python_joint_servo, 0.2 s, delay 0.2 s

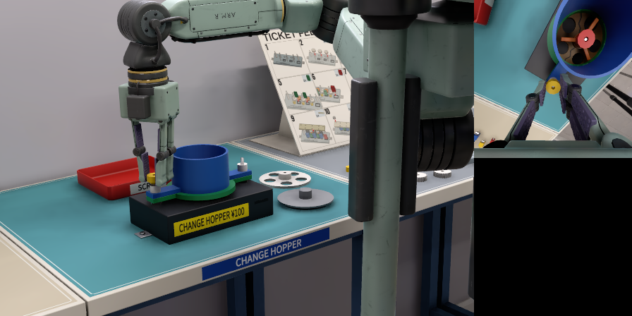R joints 12 112 -82 111 -67 89 142, 525 323 107, 0 0 -100, -66 -75 0, 24. Torso joints 606. Base. Camera -683 594 479, 91 -31 -28, -34 -94 -3
arm.servo_j([0.215, 1.955, -1.428, 1.944, -1.165, 1.558, 2.473])
arm.gripper.move(0.024)
torso.move(0.606)
base.move(0.000, 0.000, 0.000)

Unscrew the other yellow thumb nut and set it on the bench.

arm.servo_j([0.199, 1.865, -1.368, 1.945, -1.226, 1.644, 1.847])
arm.gripper.move(0.000)
torso.move(0.605)
